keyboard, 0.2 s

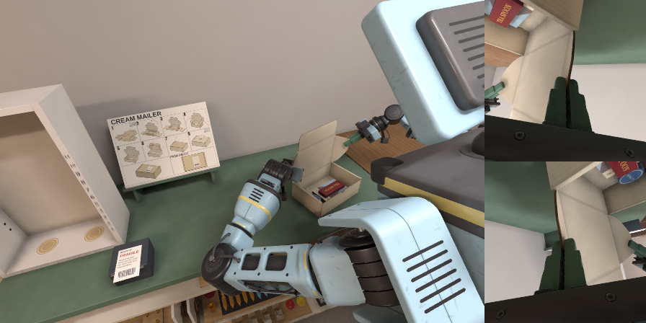R 416 571 891, -82 57 -2, 3 1 -100, 2. L 147 573 719, 37 58 73, -89 -1 46, 2. Base. Camera 753, -5 58 81, 100 8 0

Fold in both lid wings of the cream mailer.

R> a1 s8 e9 x2 L> d7 r1 s3 q8 x2
